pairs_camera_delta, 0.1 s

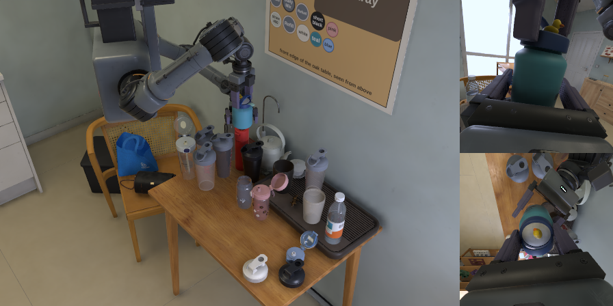R 45 -195 1747, 2 79 62, 64 -49 60, 66. L 46 -127 1782, 2 47 -88, -100 2 -1, 94. Base. Camera 1410, -2 -78 -62

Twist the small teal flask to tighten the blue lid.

R: position x=+0 y=+0 z=+0 rotation rx=+0.0 ry=-0.7 rz=-0.5 grip=-10 | L: position x=+0 y=+0 z=-2 rotation rx=+0.0 ry=-0.1 rz=+0.0 | base forward=+0 left=+0 turn_left=+0.0
